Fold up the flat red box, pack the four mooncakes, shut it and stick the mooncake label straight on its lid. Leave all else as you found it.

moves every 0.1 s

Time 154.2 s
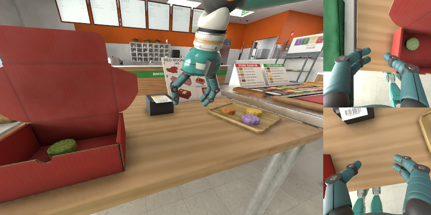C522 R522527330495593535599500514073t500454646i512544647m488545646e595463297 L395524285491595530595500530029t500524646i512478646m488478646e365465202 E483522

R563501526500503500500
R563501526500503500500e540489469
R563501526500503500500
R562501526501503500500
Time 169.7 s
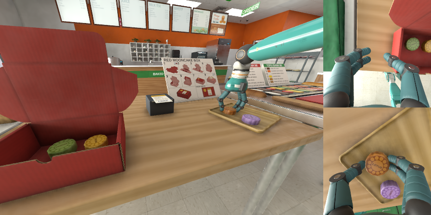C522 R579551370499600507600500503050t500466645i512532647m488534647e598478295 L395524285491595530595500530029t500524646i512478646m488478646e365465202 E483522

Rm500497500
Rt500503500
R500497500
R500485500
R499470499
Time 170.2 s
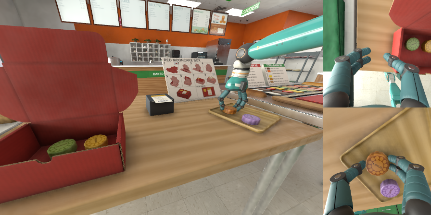C522 R579548370500600507600500503049t500467645i512532647m488534647e599476295 L395524285491595530595500530029t500524646i512478646m488478646e365465202 E483522

R493460491i500497499m500496499
R486458481
R473464476
R461474475499499500500
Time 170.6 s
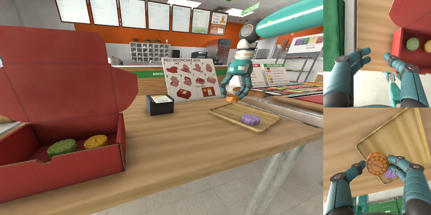C522 R572531364500600508600500503048t500467645i512530646m488533646e604467292 L395524285491595530595500530029t500524646i512478646m488478646e365465202 E483522

R449485477
R442493480499498500500
R438497481
R439497481499498500500e475498514
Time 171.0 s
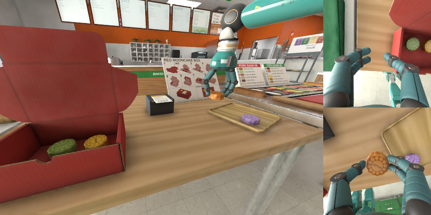C522 R549527354500600507600500506048t500467645i512530646m488533646e599466295 L395524285491595530595500530029t500524646i512478646m488478646e365465202 E483522

R441497479500497501500
R443498475500497501500
R447499466499497500500
R453499459499496500500
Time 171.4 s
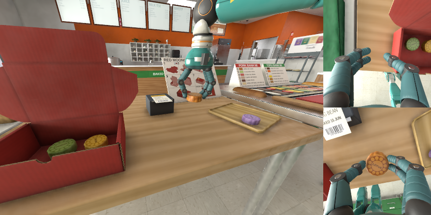C522 R524526343500600507600500510047t500467645i512530646m488532646e588466300 L395524285491595530595500530029t500524646i512478646m488478646e365465202 E483522

R455500455500496500500
R456500456500496501500
R454499457499495501500
R453498459499494500500e464498508
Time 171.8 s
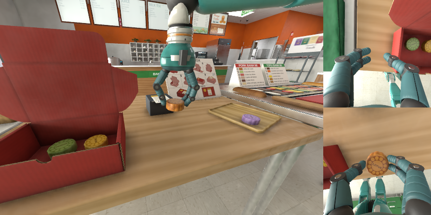C522 R504526324499600507599500516047t500467645i512530646m488532646e578466304 L395524285491595530595500530029t500524646i512478646m488478646e365465202 E483522

R451497461499493500500e458497507
R450497462499492500500
R448499465500493500500
R445499470500495500500
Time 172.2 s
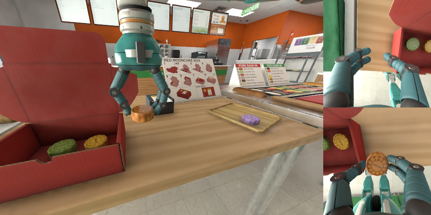C522 R482525308498600507596500527047t500467645i512530646m488532646e558466306 L395524285491595530595500530029t500524646i512478646m488478646e365465202 E483522

R442501475t500504499i500499500
R441503480
R439503482
R440503482
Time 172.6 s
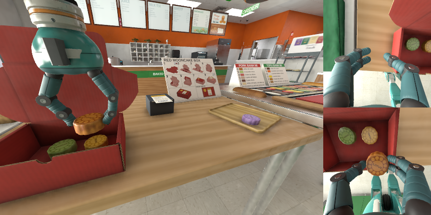C522 R456526298499600506596499529046t500468645i512530646m488532646e531467302 L395524285491595530595500530029t500524646i512478646m488478646e365465202 E483522

R439503482
R443503483
R465501490
R489500497
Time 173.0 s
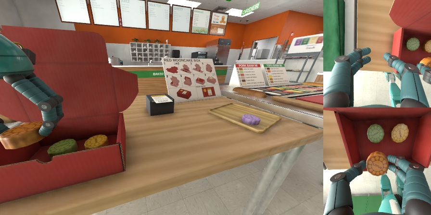C522 R434528291499600506596499529046t500468645i512530646m488532646e510468290 L395524285491595530595500530029t500524646i512478646m488478646e365465203 E483522

hold
hold
R500499500500500501500
hold
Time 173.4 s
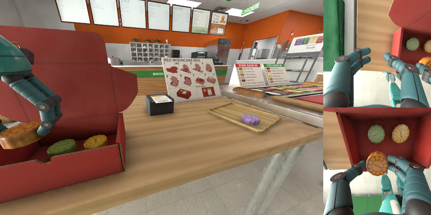C522 R434527291498600506596500529046t500468645i512530646m488532646e510468290 L395524285491595530595500530029t500524646i512478646m488478646e365465202 E483522

R500508500
R500522501
R500531500
R500533500
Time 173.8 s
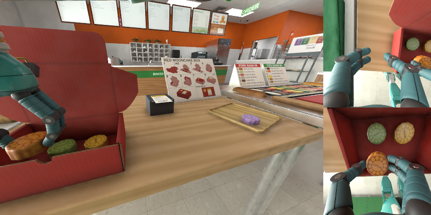C522 R434535291498600506596500529046t500468645i512530646m488532646e510472290 L395524285491595530595500530029t500524646i512478646m488478646e365465202 E483522

R500531500
R500530500
R500525499
R500518500
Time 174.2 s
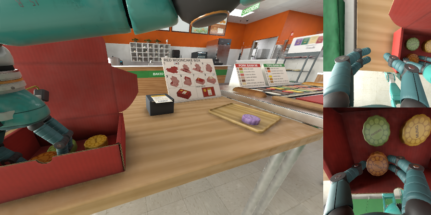C522 R434548291498600506596500529046t500468645i512530646m488532646e509479289 L395524285491595530595500530029t500524646i512478646m488478646e365465202 E483522

R500510501
hold
hold
hold
Rt500501500m500499500
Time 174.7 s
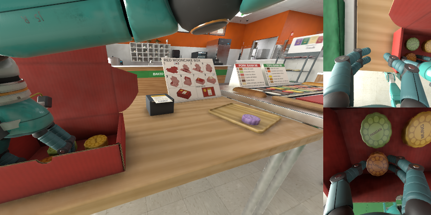C522 R434551292498600506596500529046t500468645i512530646m488532646e509481289 L395524285491595530595500530029t500524646i512478646m488478646e365465202 E483522

Rt500499500i500499500m500499500
Rt500498500i500502500m500502500
Rt500497500i500503500m500503500
Rt500496500i500505500m500505500
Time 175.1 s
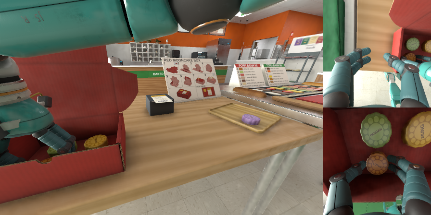C522 R434551292498600506596500529049t500466645i512531646m488534646e509481289 L395524285491595530595500530029t500524646i512478646m488478646e365465202 E483522

Rt500493500i500509500m500508500
Rt500493500m500506500
Ri500506500
hold
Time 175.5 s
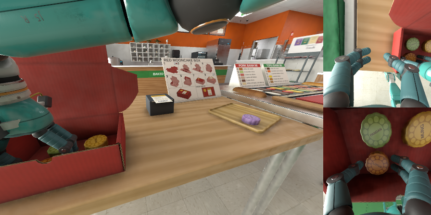C522 R434551292498600506596500529063t500459645i512539646m488540646e509481289 L395524285491595530595500530029t500524646i512478646m488478646e365465202 E483522

hold
hold
hold
R500485500t500496500i500505500m500505500
R501470500
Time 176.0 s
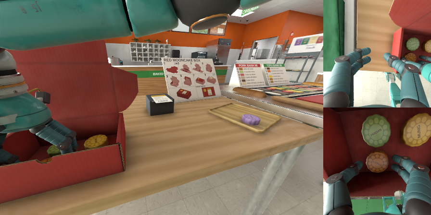C522 R434546292498600506596500529069t500457645i512542646m488542646e509479289 L395524285491595530595500530029t500524646i512478646m488478646e365465202 E483522

R505459502m500504500
R512458504
R524462510
R536471517
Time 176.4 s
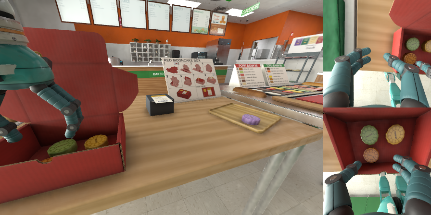C522 R442529295497600507596501529073t500455645i512545646m488545646e516470294 L395524285491595530595500530029t500524646i512478646m488478646e365465202 E483522

R547483524
R555493528
R558498530
R559498531
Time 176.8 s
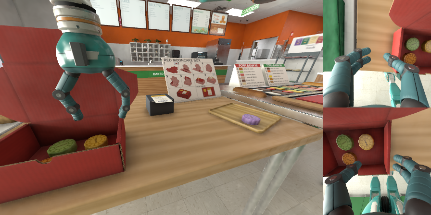C522 R465526307497600507596501529073t500455645i512545646m488545646e539467304 L395524285491595530595500530029t500524646i512478646m488478646e365465202 E483522

R559498529500502499500
R560499526500504499500
R561501522500506499500
R562502520500508500500
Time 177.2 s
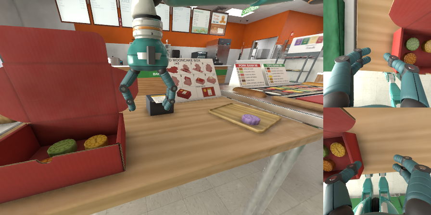C522 R492526318498600507598500522073t500455645i512545646m488545646e564466306 L395524285491595530595500530029t500524646i512478646m488478646e365465202 E483522

R563502520500508500500
R563502520500506499500
R562502519500504499500
R562502520500504500500
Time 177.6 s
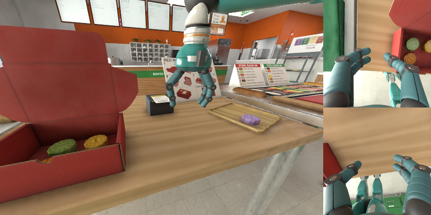C522 R519527326499600507599500514073t500455645i512545646m488545646e589465300 L395524285491595530595500530029t500524646i512478646m488478646e365465202 E483522

R563502520500504500500
R564502520500503499500e541492475
R563501520500503499500e535491475
R563501520500503500500e531493475
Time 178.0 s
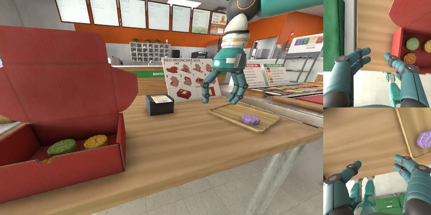C522 R547527335499600507600500509073t500455645i512545646m488545646e607462289 L395524285491595530595500530029t500524646i512478646m488478646e365465202 E483522

R562502520500503500500e527494476
R563502519500503500500
R562504519500503499500
R559507519501503499500
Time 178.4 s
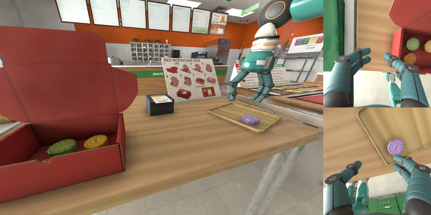C522 R575529343500600506600500504073t500455645i512545646m488545646e617460279 L395524285491595530595500530029t500524646i512478646m488478646e365465202 E483522

R551523517
R542535513
R523526507
R507508502
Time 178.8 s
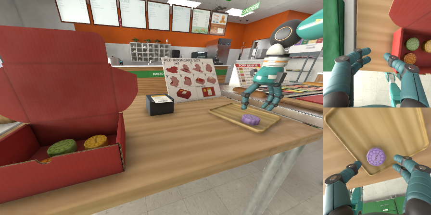C522 R589539347500600507600500503073t500455645i512545646m488545646e620464277 L395524285491595530595500530029t500524646i512478646m488478646e365465202 E483522

hold
hold
hold
hold
R498511501
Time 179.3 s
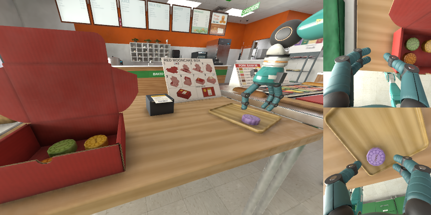C522 R589539347500600507600500503073t500455645i512545646m488545646e620464277 L395524285491595530595500530029t500524646i512478646m488478646e365465202 E483522

R496522501
R497528501
R500525500
R501515500
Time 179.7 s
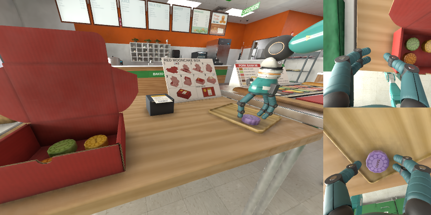C522 R588550348500600507600500504073t500455645i512545646m488545646e619468279 L395524285491595530595500530029t500524646i512478646m488478646e365465202 E483522

R500505500
hold
hold
Rt500505500i500495500m500495500
Ri500494500
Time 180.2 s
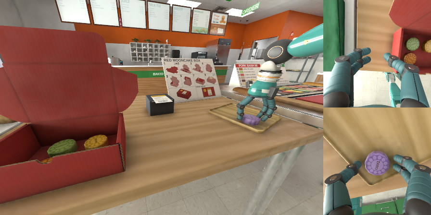C522 R588551348500600507600500503072t500455645i512544646m488544646e618469279 L395524285491595530595500530029t500524646i512478646m488478646e365465202 E483522

Rt500505500m500495500
Rt500505500i500495500m500495500
Rt500505500i500495500m500495500
Rt500505500i500495500m500495500
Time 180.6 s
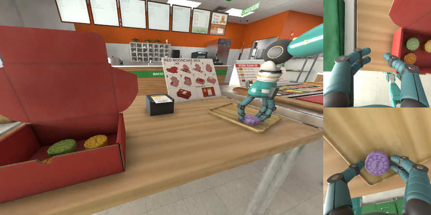C522 R588551348500600507600500503059t500462645i512538646m488538646e618469279 L395524285491595530595500530029t500524646i512478646m488478646e365465202 E483522

Rt500505500i500495500m500495500
Rt500505500i500495500m500495500
Ri500496500m500495500
Rt500499500i500496500m500501500
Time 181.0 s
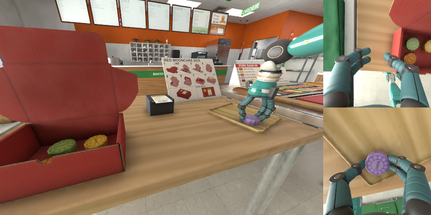C522 R588551348500600507600500503051t500465645i512532646m488535647e618469279 L395524285491595530595500530029t500524646i512478646m488478646e365465202 E483522

Rt500501500i500500501m500499500
Rt500504500i500499500m500498500
hold
Ri500498500m500497500
Ri500497500m500496500
hold
Rt500503499
R500498500
R500485500
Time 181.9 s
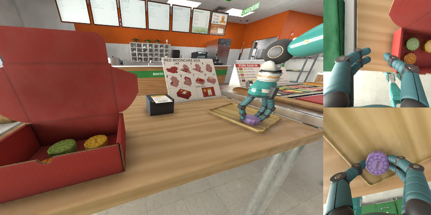C522 R588551348500600507600500503049t500467645i512532647m488533647e618469279 L395524285491595530595500530029t500524646i512478646m488478646e365465202 E483522

R498469500
R488459497e501481496
R476457492
R462464488
